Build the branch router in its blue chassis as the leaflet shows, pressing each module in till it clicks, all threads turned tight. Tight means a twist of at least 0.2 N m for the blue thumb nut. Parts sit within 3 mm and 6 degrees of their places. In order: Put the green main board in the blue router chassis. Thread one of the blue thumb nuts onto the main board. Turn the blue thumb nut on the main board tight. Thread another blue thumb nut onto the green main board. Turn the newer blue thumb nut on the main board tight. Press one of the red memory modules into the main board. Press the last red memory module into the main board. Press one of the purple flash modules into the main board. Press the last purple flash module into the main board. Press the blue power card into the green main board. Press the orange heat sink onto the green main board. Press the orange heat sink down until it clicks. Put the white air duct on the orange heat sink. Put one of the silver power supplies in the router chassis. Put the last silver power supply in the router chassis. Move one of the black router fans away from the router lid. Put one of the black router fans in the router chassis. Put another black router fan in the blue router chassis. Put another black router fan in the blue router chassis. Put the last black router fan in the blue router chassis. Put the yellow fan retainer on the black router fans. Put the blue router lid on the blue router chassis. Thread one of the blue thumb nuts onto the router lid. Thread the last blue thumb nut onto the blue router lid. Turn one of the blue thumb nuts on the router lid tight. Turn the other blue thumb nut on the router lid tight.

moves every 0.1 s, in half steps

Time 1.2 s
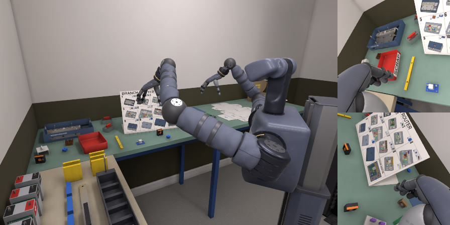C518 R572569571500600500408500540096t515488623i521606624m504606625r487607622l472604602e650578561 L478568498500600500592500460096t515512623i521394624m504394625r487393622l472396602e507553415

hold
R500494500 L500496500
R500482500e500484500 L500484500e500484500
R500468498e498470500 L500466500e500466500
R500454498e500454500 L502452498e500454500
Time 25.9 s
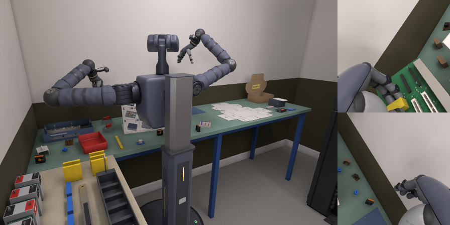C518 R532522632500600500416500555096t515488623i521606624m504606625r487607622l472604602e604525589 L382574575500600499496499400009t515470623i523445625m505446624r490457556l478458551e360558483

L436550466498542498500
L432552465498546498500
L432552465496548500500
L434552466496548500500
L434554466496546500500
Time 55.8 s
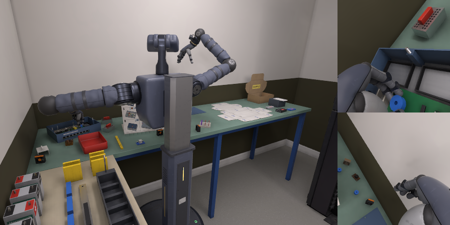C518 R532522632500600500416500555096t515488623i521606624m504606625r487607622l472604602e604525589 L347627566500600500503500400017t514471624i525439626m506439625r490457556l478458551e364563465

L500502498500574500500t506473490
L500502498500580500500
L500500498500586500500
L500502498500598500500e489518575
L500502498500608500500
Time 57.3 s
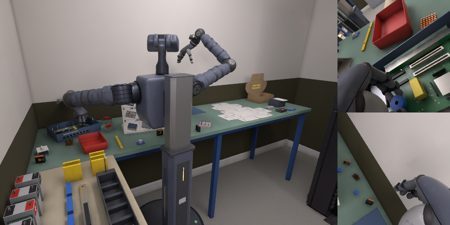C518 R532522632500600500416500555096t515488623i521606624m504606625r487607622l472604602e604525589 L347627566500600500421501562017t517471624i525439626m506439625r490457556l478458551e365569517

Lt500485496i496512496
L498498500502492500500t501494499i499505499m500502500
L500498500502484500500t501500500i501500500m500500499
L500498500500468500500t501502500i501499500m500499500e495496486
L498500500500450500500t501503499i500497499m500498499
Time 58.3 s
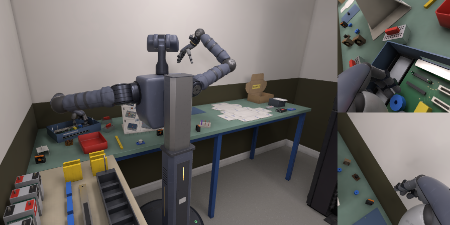C518 R532522632500600500416500555096t515488623i521606624m504606625r487607622l472604602e604525589 L347627565499600499409499458029t516476624i524431626m507431625r490458561l478460555e361570494

L500498500502388498500i499500500r500501504l500500502
L502498500502390500500r500502503e507474394
L502498500502396500500r500500502l500500502
L502498500502406500500r500500502
L502500500502418500500l501500502
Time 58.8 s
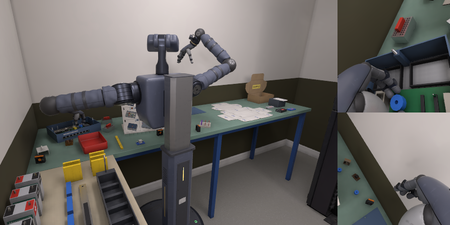C518 R532522632500600500416500555096t515488623i521606624m504606625r487607622l472604602e604525589 L347627565500600499481499402029t515475624i524431626m507431625r490460566l478461558e363565470

L502502500502426500500
L502500500502428500500l501500502
L502500500500430500500l500500501
L500498500500430500500
L500500500500426500500
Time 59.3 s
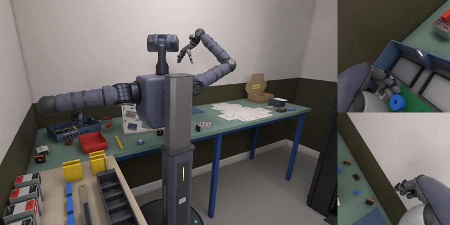C518 R532522632500600500416500555096t515488623i521606624m504606625r487607622l472604602e604525589 L347627565500600499545500410029t515475624i524431626m507431625r490460566l479461559e364563464

L500500502500418500500
L498500502500410500500
L498498502502400500500
L498500502500392500500
L500500502498388500500e492534598
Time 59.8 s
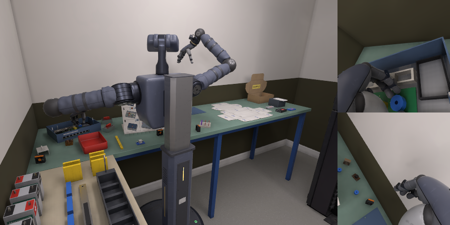C518 R532522632500600500416500555096t515488623i521606624m504606625r487607622l472604602e604525589 L347627565501600501598499478029t515475624i523431626m507431625r490460566l479461559e362569477

L500500500498392500500
L500500500498428502500
hold
L500500498498494500500
hold
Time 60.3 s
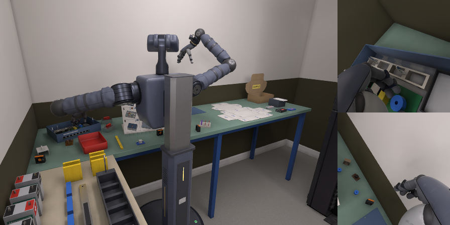C518 R532522632500600500416500555096t515488623i521606624m504606625r487607622l472604602e604525589 L347627565499600500598500521029t515475624i524431626m507431625r490460566l479461559e361574490

hold
hold
hold
L502500500500508500500t500496500i500506500m500505500
L500500498500518500500
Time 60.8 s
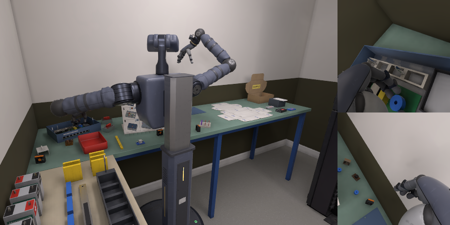C518 R532522632500600500416500555096t515488623i521606624m504606625r487607622l472604602e604525589 L347627566500600500599500517025t515473624i524434626m507433625r490460566l479461559e361573490

L500500498500534500500t500496500i500506500m500505500
L500500500500552500500t500499500i500501500m500505500e497476454
L500500500500578498500t500496499i500504499m500502499
L500500500500598498500t501486496i499509497m499506497r500500497l500500498
L502500498500606500500t501484495l501500497
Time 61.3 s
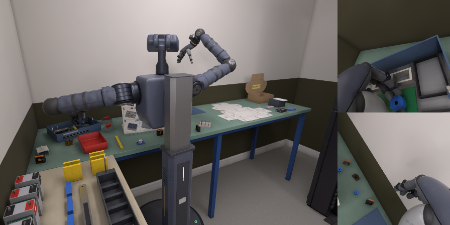C518 R532522632500600500416500555096t515488623i521606624m504606625r487607622l472604602e604525589 L347627566500600499588499453019t516471624i524437625m506437625r490460565l478461558e362568476

L502500498502604500500t501481494i498510497m500508497r500500497
L502500500502592498500t501480493i498511496m500509496r500500497l501499497
L500500500500580498500t501478492i498513495m500511495r500500497
L500500500500574500500t501475491i498515495m500512495r500500497l500500498
L500498500502572500500i498514495r500500497l500500498
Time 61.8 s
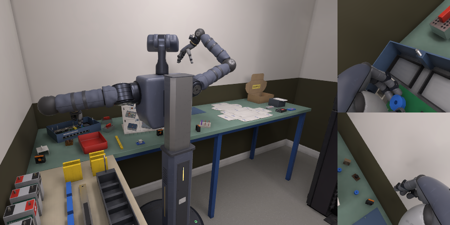C518 R532522632500600500416500555096t515488623i521606624m504606625r487607622l472604602e604525589 L347627565500600499529499404017t515470624i524438625m506437625r490460560l479460555e364563465

L500498500502570500500l500500498
L500500500500570500500m499512495r500499497l500499498
L500500500500576500500
L500498500500584500500e489514547
L500498500500590500500t502475490r499499499l500499499
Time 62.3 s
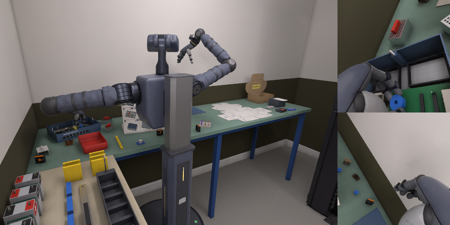C518 R532522632500600500416500555096t515488623i521606624m504606625r487607622l472604602e604525589 L347627565500600499460499408017t516469624i525438625m506437625r490459557l479459552e362565471

L500498502500600500500
L502498502500608500500
L502498500500614500500r500499499e497514610
L502498500500614500500
L502498500498614500500
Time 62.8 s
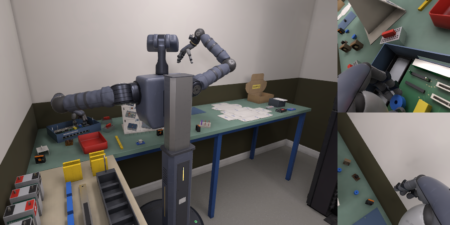C518 R532522632500600500416500555096t515488623i521606624m504606625r487607622l472604602e604525589 L347627565500600501401500484017t516469624i525438625m506437625r490458556l478458551e361570496

L502498500498614502500
L502498500498614502500e518488591
L502498500498606502500
L502498500498568502500
L502498500498526502500
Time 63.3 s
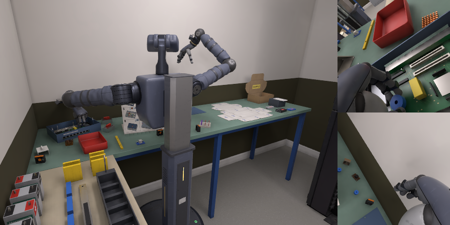C518 R532522632500600500416500555096t515488623i521606624m504606625r487607622l472604602e604525589 L347627566501600501421500561017t517470624i525438625m506438625r490458556l478458551e364569515

hold
hold
L502498500498492502500t500481494i497510497m500508497
L502500500498482502500t500493498i499504499m500503499
L502500500500466500500t500501500i500499500m500499500e495498486
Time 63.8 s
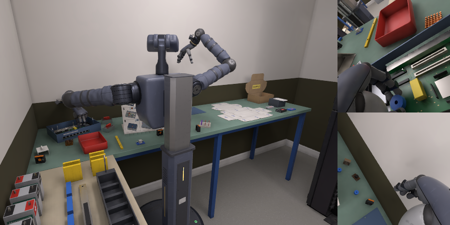C518 R532522632500600500416500555096t515488623i521606624m504606625r487607622l472604602e604525589 L347627566500600500416500554018t516471624i525437625m506437625r490458556l478458551e364569516

L502500500500450500500t500502500i501498500m500498500
L500500500500424500500t500503500i500497500m500497500
L500500498500400500500i500497500m500497500
L498500496500388500500e483502395
L498500496500386500500t501501500
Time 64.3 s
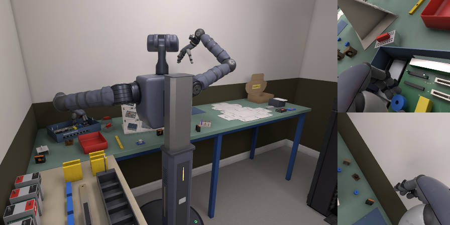C518 R532522632500600500416500555096t515488623i521606624m504606625r487607622l472604602e604525589 L347627566500600500403500475026t516474624i525433625m506433625r490458556l478458551e361570500

L500500496500388500500i500499500m500499500r500501501l500501501
L500498498502388500500t499500500i499499500m500499500r500501504l500502504
L500500500502390500500t499500500i499499500l500501503e507474396
L500500500502396500500i499499500m501499500r500501507l501502503
L500500498502408500500l501501504
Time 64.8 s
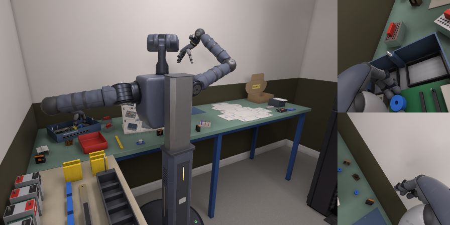C518 R532522632500600500416500555096t515488623i521606624m504606625r487607622l472604602e604525589 L347627566500600500467500405027t516475624i524432625m506432625r490459562l478461555e362565473

L502500498500420500500r500501505l501501504
L502500500500428500500r500500502
L500500500500430500500r500500501l500500502
L500500500500430500500
L500500500500430500500
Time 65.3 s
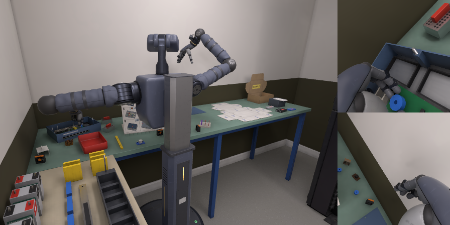C518 R532522632500600500416500555096t515488623i521606624m504606625r487607622l472604602e604525589 L347627565500600499533499406028t516475624i524432625m507432625r490460566l479461559e364562465

L502500500500426500500
L500498502500418502500
L498500502500410502500
L498500502502402500500
L498500502500392500500
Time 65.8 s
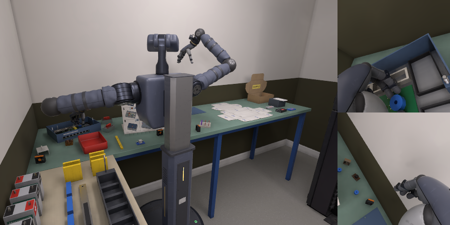C518 R532522632500600500416500555096t515488623i521606624m504606625r487607622l472604602e604525589 L347627565501600501591500459028t516475624i524432625m507432625r490460566l479461559e362567472

L500500500498388500500e492532598
L502500500498392500500
L500500500498428502500
hold
L500500498498494500500
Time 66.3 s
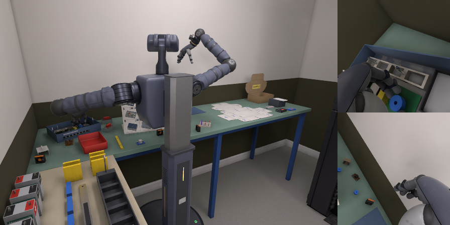C518 R532522632500600500416500555096t515488623i521606624m504606625r487607622l472604602e604525589 L347627566499600500598500520028t516475624i524432625m507432625r490460566l479461559e361573490

hold
hold
hold
hold
L500500498500508500500t499496500i500505500m500504500
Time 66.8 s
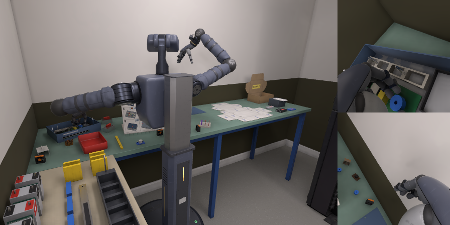C518 R532522632500600500416500555096t515488623i521606624m504606625r487607622l472604602e604525589 L347627566500600500598500520028t516475624i524432625m507432625r490460566l479461559e361573491

L500500498500518500500
L500500498500534500500i500505500m500504500
L500500500500552500500t500501500i500506500
L500500500500578498500i500503500m500499500
L500500498500598498500t500490498i499504499m499504499r500500499l500500499
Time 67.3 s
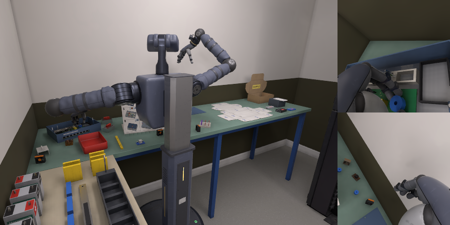C518 R532522632500600500416500555096t515488623i521606624m504606625r487607622l472604602e604525589 L347627566500600500596500471022t516473624i524437626m507435625r490460566l479461559e361570480

L502500498500606500500t501478494i498508497m499509497r500500497l501500497
L502500498502604500500t502471490i498513495m499513495
L500500498502594498500i498514495r500500497l501499497
L498500500502580498500i498516494m500514494r500500497l501499497
L498500500500574500500t501474490
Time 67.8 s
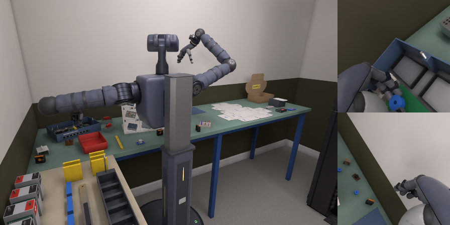C518 R532522632500600500416500555096t515488623i521606624m504606625r487607622l472604602e604525589 L347627565500600499541499409017t516470624i524438625m506437625r490460561l479460555e364564465

L498500500500572500500i497515495r500500497l500500498
L498500500502570500500i497514495l500500498e498496506
L498500500502570500500r500499497l500500498
L498500500500574500500
L498500502500582500500
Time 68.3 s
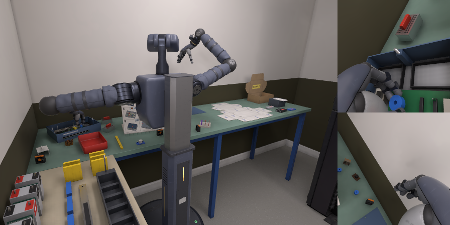C518 R532522632500600500416500555096t515488623i521606624m504606625r487607622l472604602e604525589 L347627565500600499476499403017t516470624i524438625m507437625r490459558l479460552e363564468

L498500502500588500500r499499498l500499499
L498498502500596500500e489520575
L500498502500606500500
L500500502500612500500r500498499l500499499
L500500502498614498500e502508622
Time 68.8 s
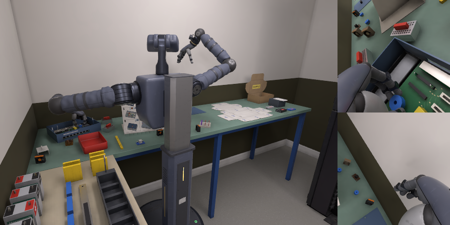C518 R532522632500600500416500555096t515488623i521606624m504606625r487607622l472604602e604525589 L347627565500600501408500462017t516470624i524438625m507437625r490457556l478459551e361570488

L500498502498614500500
L502498502498614502500
L502498502498614502500
L502498502496610500500e519486579
L504498502496572500500
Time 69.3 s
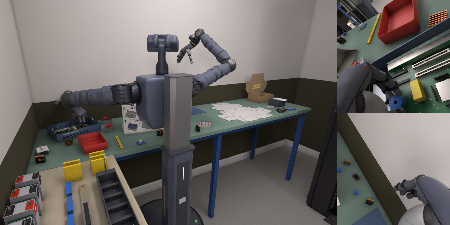C518 R532522632500600500416500555096t515488623i521606624m504606625r487607622l472604602e604525589 L347627565500600501418500557017t516470624i524438625m507437625r490457556l478458551e364569514

L504498502498530500500
hold
L504498500498502502500
hold
hold
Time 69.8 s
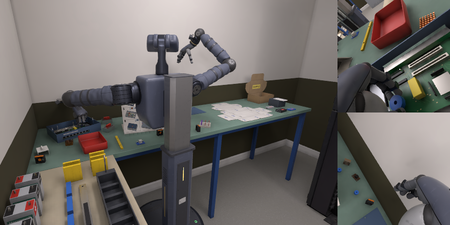C518 R532522632500600500416500555096t515488623i521606624m504606625r487607622l472604602e604525589 L347627565500600501421500562017t516470624i524438625m507437625r490457556l478458551e364568516

L504498502498492500500t501478492i498511496m499511496
L504500502498482500500t500491498i499504499m500504499
L504500500500466500500t500501500i500499500m500499500
L504500500500448500500t500502500i500498500m500498500
L502500502498422500500t500503500i500497500m500497500
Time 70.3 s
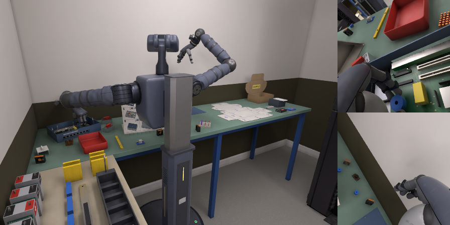C518 R532522632500600500416500555096t515488623i521606624m504606625r487607622l472604602e604525589 L347627566500600501406500534022t515473625i525436626m507435625r490457556l478458551e363569512

L500500500498400500500t500503500i500496500m500496500
L498500498500390500500t501503500i500496500m500498500e482500403
L498500496500388500500t500502500i500496500m500499500r500501501l500501501
L500500496500388500500i499498500m500499500r500501502
L502498498502388500500t499499500r500502506l500501504
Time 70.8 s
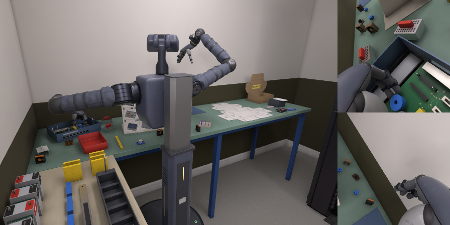C518 R532522632500600500416500555096t515488623i521606624m504606625r487607622l472604602e604525589 L347627566500600499421499439029t516476624i524431626m507432625r490458557l478459552e361570488

L500498500502392500500r500501504l501501504
L500498500500396500500r500502507l501501506
L500500498500408500500r500501505e510470433
L502500498502420502500r500501504l500501504
L502500500502428502500r500500502l500500502
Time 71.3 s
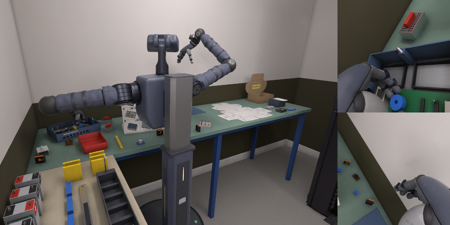C518 R532522632500600500416500555096t515488623i521606624m504606625r487607622l472604602e604525589 L347627565499600500495500400028t515475624i524431626m507431625r490460565l478461559e363564467

L502500500500430500500
L500500500500430498500
L500500500500430500500
L500502500500426500500
L500500502502418500500
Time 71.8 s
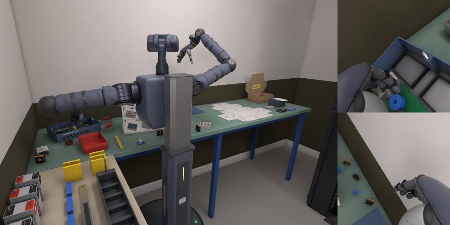C518 R532522632500600500416500555096t515488623i521606624m504606625r487607622l472604602e604525589 L347627565500600500557499418028t515475624i524431626m507431625r490460566l478461559e364563465

L498498502502410500500
L498498502500400500500
L498500502498392500500
L500502502498388500500
L500500500498392502500e497530600
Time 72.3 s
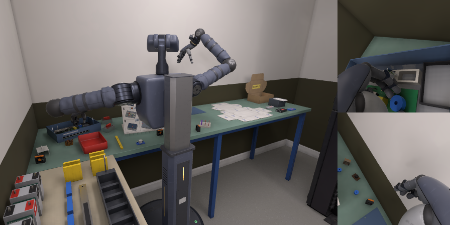C518 R532522632500600500416500555096t515488623i521606624m504606625r487607622l472604602e604525589 L347627566500600501600500499028t515475624i524431626m507431625r490460566l478461559e361571482

L502500500498428502500
L502498500498472500500
hold
hold
L500500500500508500500t500496500i500504500m500503500
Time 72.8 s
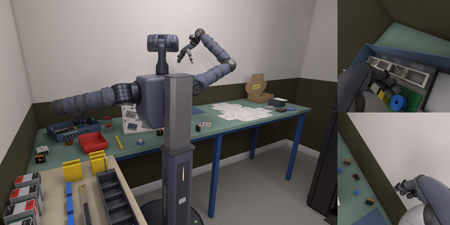C518 R532522632500600500416500555096t515488623i521606624m504606625r487607622l472604602e604525589 L347627565500600500598500520028t515475624i524431626m507431625r490460566l478461559e361573491

L500502502500518500500t500495500i500506500m500505500
L500502500500534500500t500495500
L500500498500550500500t500500499i500506500m500505500
L500500498500576500500t500495499i500503499m499502499
L500500498500600500500t501484495i499508497m499507497r500500498l501500498
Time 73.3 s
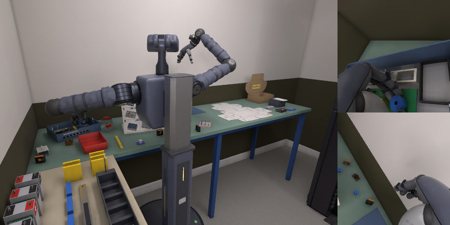C518 R532522632500600500416500555096t515488623i521606624m504606625r487607622l472604602e604525589 L347627566500600500596500471020t515472624i524437626m506436625r490460566l478461559e361570480

L502500498500608500500t502473491i498512495m499510495r500500497
L502500500500604500500t502471489i498514495m500512495l501500497
L500500500500592498500t502473490i497515495r500500497
L500500500502580498500r500500497l501500498
L500500500502574500500t502474490l500500498
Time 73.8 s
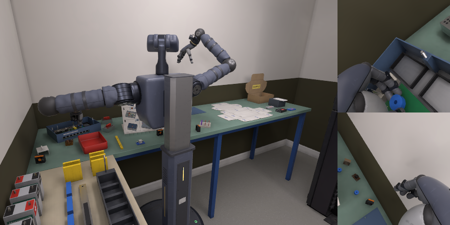C518 R532522632500600500416500555096t515488623i521606624m504606625r487607622l472604602e604525589 L347627565500600500541500409018t515469624i524437625m506437625r490460561l479461556e364564465

L500500500500572500500r500500497l500500498
L500498500500572500500e497498508
L500500500500570500500r500499497l500499498
L500500500500574500500
L500498502500582500500
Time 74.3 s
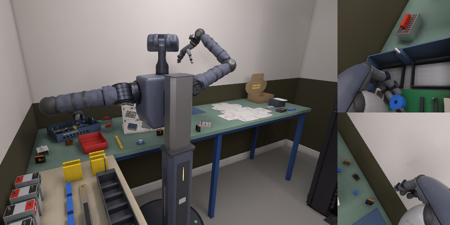C518 R532522632500600500416500555096t515488623i521606624m504606625r487607622l472604602e604525589 L347627565500600499476499403018t516469624i524436625m506437625r490459558l479460553e363565468

L500498502500588500500r499499498l500499498e488516559
L502498502500596500500
L502498502500606500500
L502498500500612500500t501474490r500498499l500499499
L502498500500614500500
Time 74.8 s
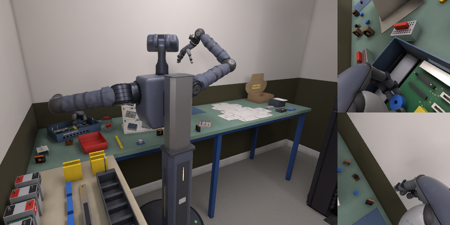C518 R532522632500600500416500555096t515488623i521606624m504606625r487607622l472604602e604525589 L347627565500600501407500462018t515470624i524437625m506437625r490458556l478458551e361570489

L502498500498614500500e508498619
L502498500498614502500
L502498500498614502500
L502498500498608502500
L502498500498572502500
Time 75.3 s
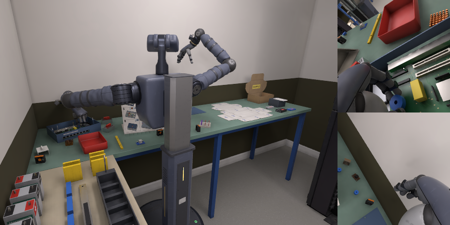C518 R532522632500600500416500555096t515488623i521606624m504606625r487607622l472604602e604525589 L347627566501600501417500556017t516470624i524437625m506437625r490457556l478458550e364569514

L502498500498530502500
hold
hold
L502498500498492502500t500478492i498512496m499509496e498490500
L502498500498482502500t500492498i499505499m500503499
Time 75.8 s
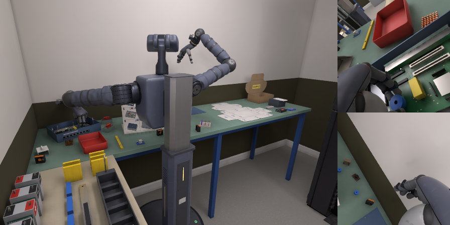C518 R532522632500600500416500555096t515488623i521606624m504606625r487607622l472604602e604525589 L347627566500600500419500558018t515470624i524437625m506437625r490457556l478458550e364569516

L502498500500466502500t500501500i500499500m500499500
L502500500500448500500t501502500i500498500m500498500
L502500500500422500500t501502500i500497500m500497500
L500500498500400502500t501503500i500496500m500496500
L498500496500390500500
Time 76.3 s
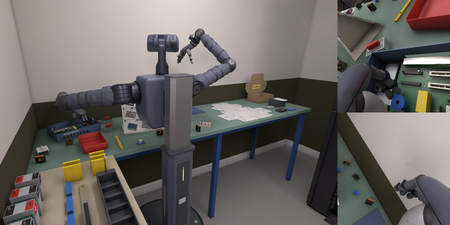C518 R532522632500600500416500555096t515488623i521606624m504606625r487607622l472604602e604525589 L347628566500600500400500496026t515475624i524433626m506433625r490457556l478458550e362570505

L498500496500388500500e487496391
L498498496500386500500m500499500r500501502l500501501
L500500498500388500500t499500500r500502506l501502505
L500500498502392500500r500501504l500502504
L500500500502396500500r500503505l501502506
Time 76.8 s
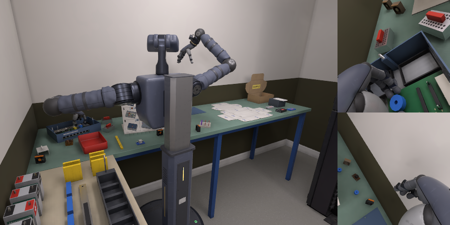C518 R532522632500600500416500555096t515488623i521606624m504606625r487607622l472604602e604525589 L347628566500600499451499413028t515475624i524432626m506432625r490459560l478460555e361568477

L502498498502406500500r500502504l500500503
L502500498500420500500l500500503
L502500500500428500500r500500502l500500502
L502500502500430500500r500500502
L502500500500430500500l501500501e503490486
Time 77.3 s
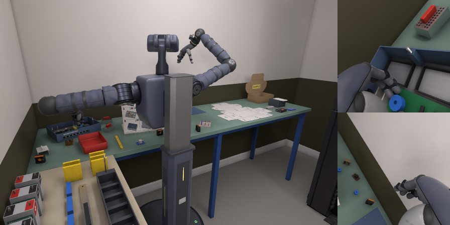C518 R532522632500600500416500555096t515488623i521606624m504606625r487607622l472604602e604525589 L347628565500600499520499402028t515475624i524432626m506432625r490461565l478461559e364563465

L500500500502430500500r500499501l501500501
L500500500500426502500r500499501
L500500500500418500500
L498498502500410500500
L498498502500402500500
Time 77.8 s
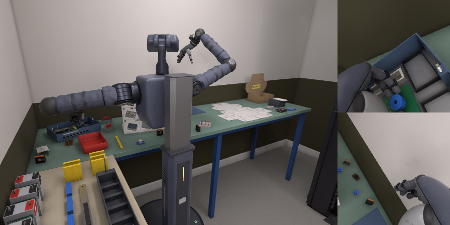C518 R532522632500600500416500555096t515488623i521606624m504606625r487607622l472604602e604525589 L347627565501600500581499442028t515475624i524432626m506432625r490460566l479461560e363565469

L498500502500392502500
L500500502500388502500e492532598
L502502500498392500500
L502500500498428500500
L502500500498470500500
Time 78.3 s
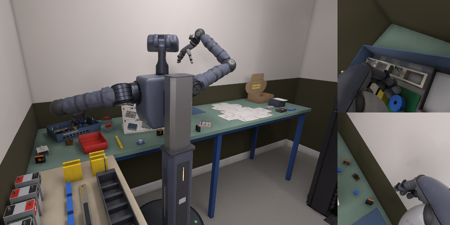C518 R532522632500600500416500555096t515488623i521606624m504606625r487607622l472604602e604525589 L347627566499600501598500520028t515475624i524432626m506432625r490460566l479461560e361573490

hold
hold
L500502498498508500500t500496500i500504500m500503500
L500502500498518500500t500495500i500506500m500504500
L500500500500534500500t500495500m500504500
